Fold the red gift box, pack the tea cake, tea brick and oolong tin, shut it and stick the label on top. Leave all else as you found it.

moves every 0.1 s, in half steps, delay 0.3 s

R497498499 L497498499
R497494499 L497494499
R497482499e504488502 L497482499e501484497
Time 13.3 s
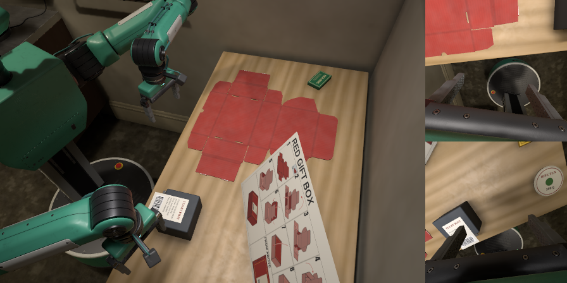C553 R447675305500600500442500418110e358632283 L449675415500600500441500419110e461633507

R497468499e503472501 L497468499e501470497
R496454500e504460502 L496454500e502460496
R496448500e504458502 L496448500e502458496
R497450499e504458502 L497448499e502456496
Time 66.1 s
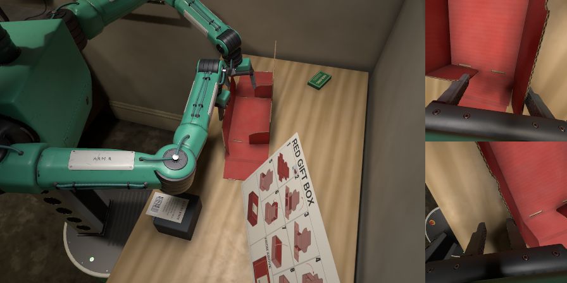C553 R488704431501600500588500453034e466651337 L514714475522597495405522523093e437631537

R502508380500570500500
R502508383500570500495
R502508383500568500500e464508402
R501510386500568500497
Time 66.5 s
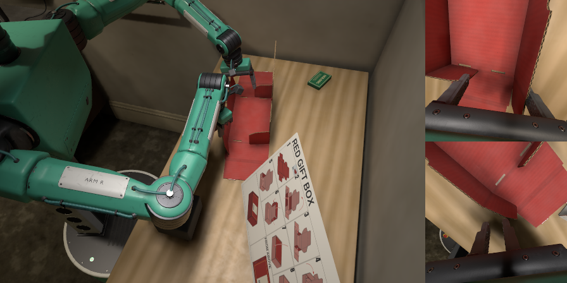C553 R490703405501600500557500418023e462653313 L514714475522597495405522523092e437631538

R501524400500570500500
R501544419500568500500
R500574448498568501500
R501594471498564501500
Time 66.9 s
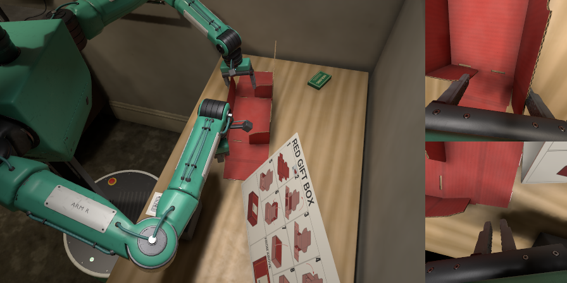C553 R491706381501600501508501400015e454656293 L514714475522597495405522523092e437631538

R500582488500540500500e485540502
R498550497e492522503
R497522499e499506503
Re501500502
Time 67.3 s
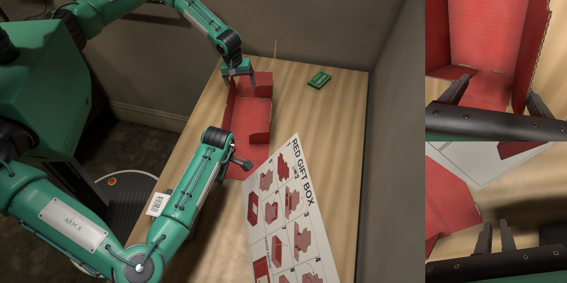C553 R491722371499600500461500408015e448665289 L514714475522597495405522523092e437631538

hold
hold
R523476495498494501500
R554450492498486501500
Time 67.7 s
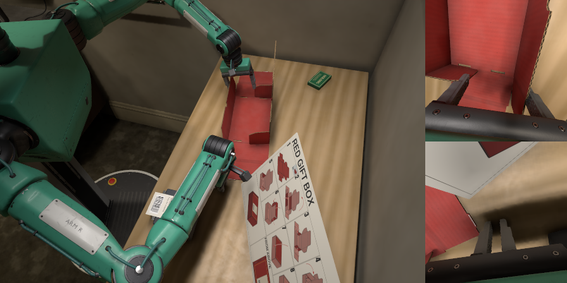C553 R492725371500600501459501409014e448665288 L514714475522598495405522523093e437631537

R583452490500478500500
R599482487500474500500
R602510485500474500500
R590526486499476498500
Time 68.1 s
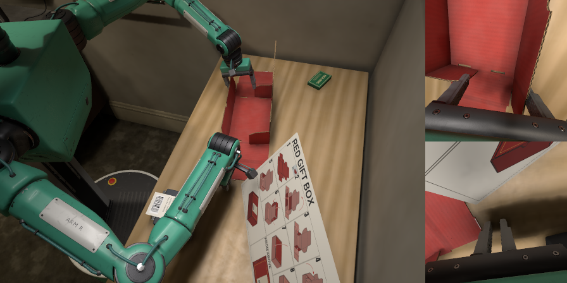C553 R502719370500600500468500405015e451661292 L514715475522598495405522523092e437631538

R555540489499486498500
R519538497
R501522497
hold
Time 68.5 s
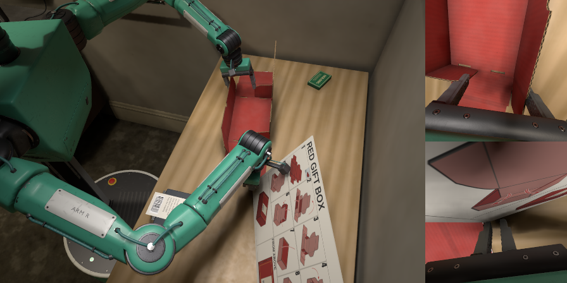C553 R520722367499600500482500402015e456660301 L514715475522598495405522523092e437631538

hold
R487456513497500492503e504478491
R474412533495500482512e508456483
R463402561494500464500e508462490
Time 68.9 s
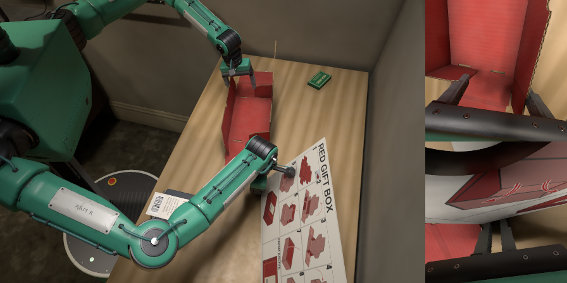C553 R521726368500600500483500401015e455662301 L514714475522598495405522523092e437631538

R457426589492500453507e512482516
R469450612491500456500e526490557
R489470625493500462504e534496592
R507486631494500471500e533500612
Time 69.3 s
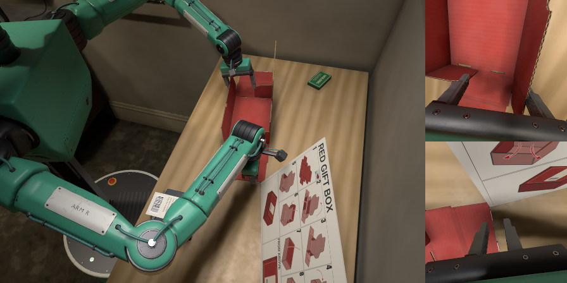C553 R515710377519598497483500401034e457655300 L514714475522598495405522523092e437631538

R515500625496500479500e526502616
R523518599498500485500e515508602
R530536566500498488500
R534554528500498493500
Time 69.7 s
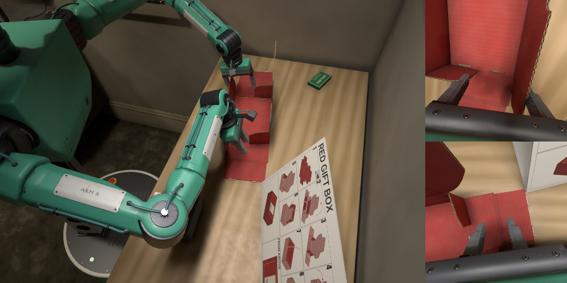C553 R513705404543590492483500402038e464654322 L514715475522598495405522523092e437631538

R533560500501500497462
R521540492
R507514493
hold
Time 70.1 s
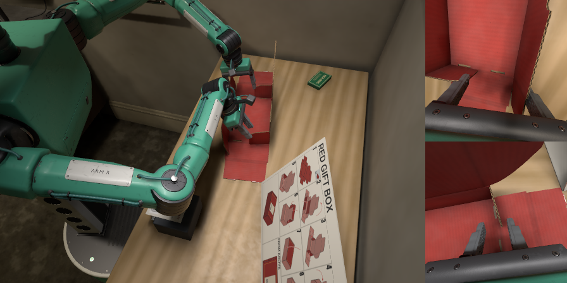C553 R520714416550586491483500401037e463659333 L514715475522598495405522523092e437631538

hold
hold
R483502499498506501500
R469502503498514501500
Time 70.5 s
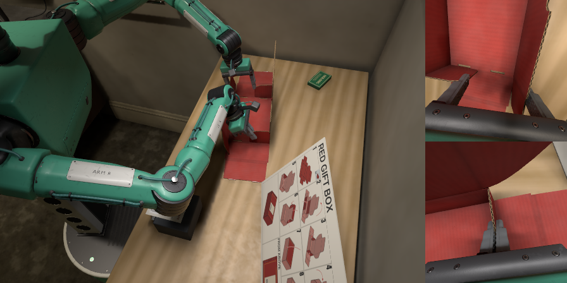C553 R522717416550586492483501402002e463660333 L514715475521598495405522523092e437631537

R461504506498518501500e499506517
R463504505498518501500e499506517
R463506505500518500500e497510518
R465506505498516501500 L497500499500500504509
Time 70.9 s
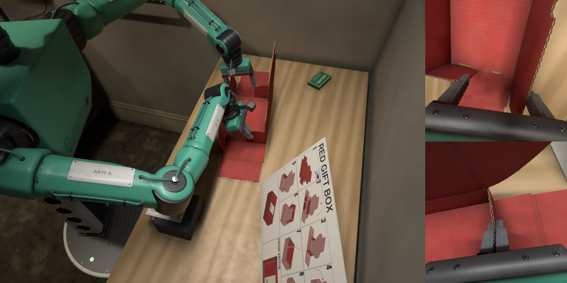C553 R517717417549586488474501403002e463660335 L514715475522597495405522523092e437631538

R476506503498510501500 L496490500
L497478502501498502515
L496468505500496500500e498484504
L496468505500496500500
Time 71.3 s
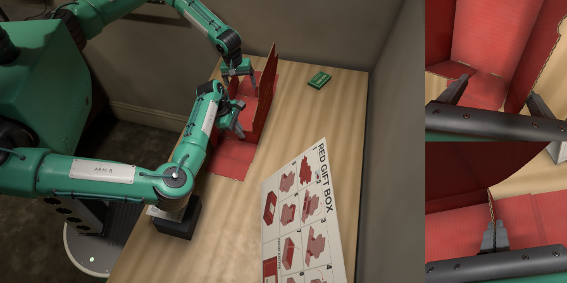C553 R511717418547586482464501407002e462662337 L514714475520598495405521523101e437630538

L497480502
L497492499
hold
hold
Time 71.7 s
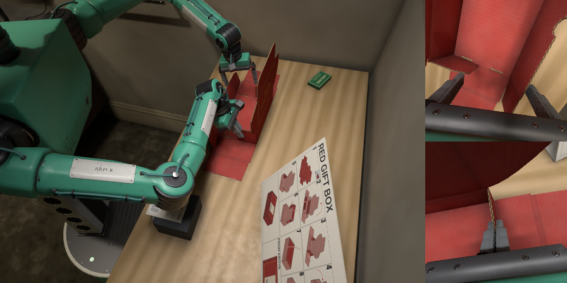C553 R511717418547586482464501407002e462662338 L514709476521598496404521521110e436628539

L513502494
L527508490500498500500
L520522490
L507530496
L499520498
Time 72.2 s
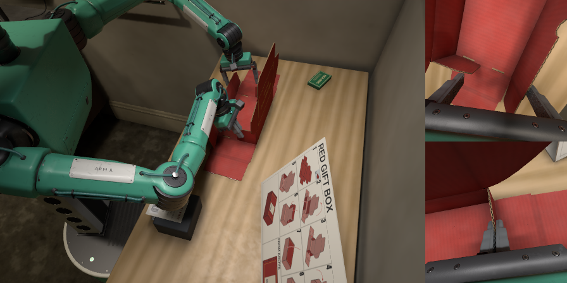C553 R511717418547586482464501407002e462662338 L516710475520598496404521520110e438628537

L497510499500500500494
L500510500
L502508499
L500508500
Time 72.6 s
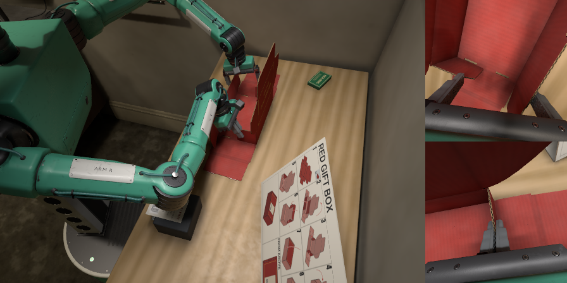C553 R511717418547586482464501407002e462662338 L518713475522597495405523520110e439630536

hold
hold
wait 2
R498504497498500501510 L499510498
R498502497498500501520
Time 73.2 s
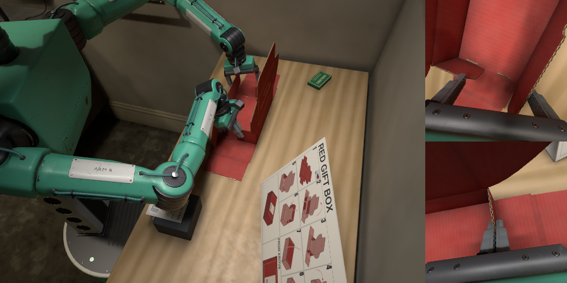C553 R511717418547586482464501407002e462662338 L518713475522597495405523520104e439630536

R499496498 L497510499503500505500
R496484500501500502500
R472446508506504510500 L497510499
R449414513512514519506
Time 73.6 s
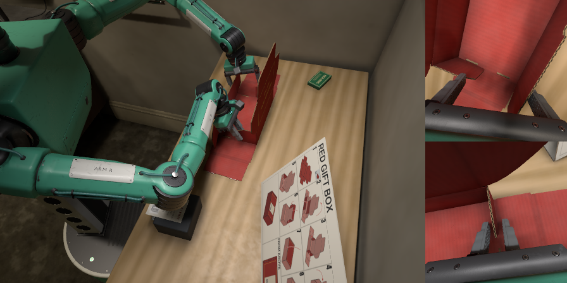C553 R510717418547587482464500407022e462662338 L518713474523597495405523520104e439630536

R445428506518534517500e503492501
R452462495523554514506e496512498
R459484488524564511500e496514493
R463492486523566509505e503492486
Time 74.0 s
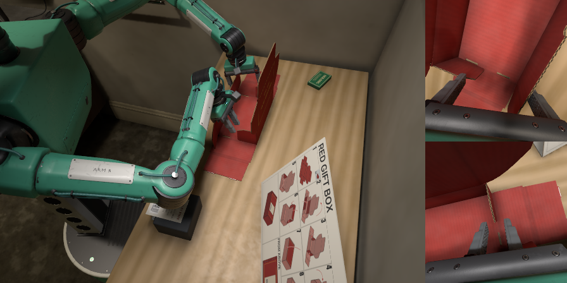C553 R502704420536592484453504412028e463659337 L518713474523597495405523520104e439630536

R464494487523566509500e507478477
R464496487523566509505e499498477
R464498487523566509500e489526476
R466508488523564509500
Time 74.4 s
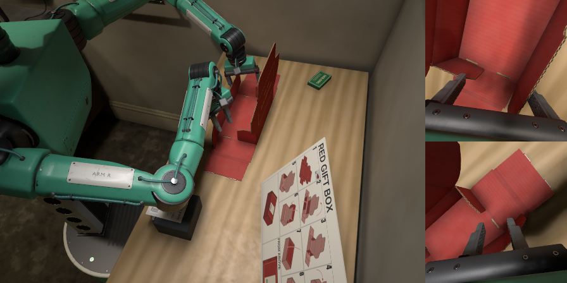C553 R494702417521597487417511446039e463659334 L518713474523597495405523520104e439630536

R479532490516546506500
R491558494509526504500
R500574496503512501500
R504572495500504500460
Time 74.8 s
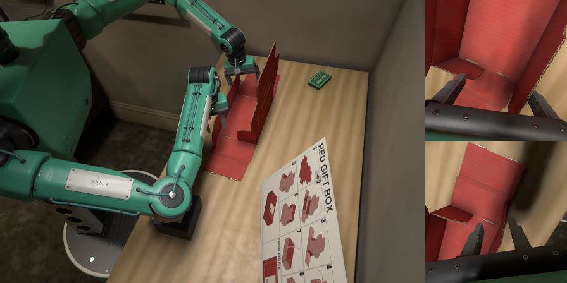C553 R487704415510599496401510488044e460667329 L518713474523597495405523520104e439630536

R502546496500500500460e493514497
R501514497502498499462
hold
R499498498500500500500
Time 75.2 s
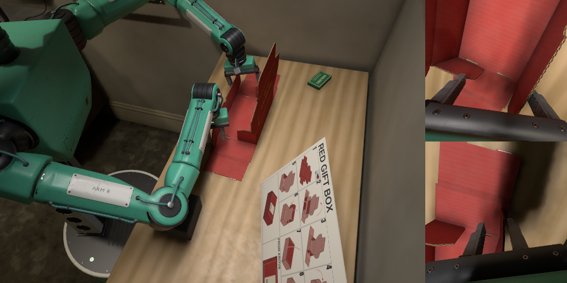C553 R488718414509600496401509494017e457673328 L518713474523597495405523520104e439630536

hold
hold
R511498502498470501500
R524498504495442503500
R529496508493432504500
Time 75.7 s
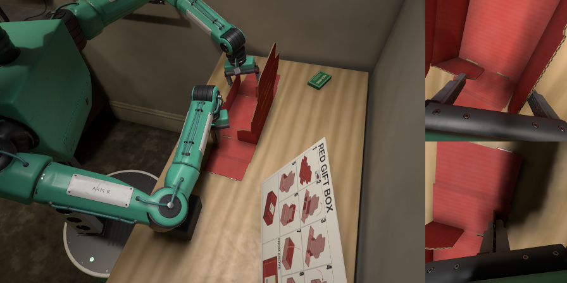C553 R488718414510599496401509494002e457673327 L518713474523597495405523520104e439630536

R526496512493432504500
R524496516495432503500e515466516
R522498517494432502500
R519498519494432502500
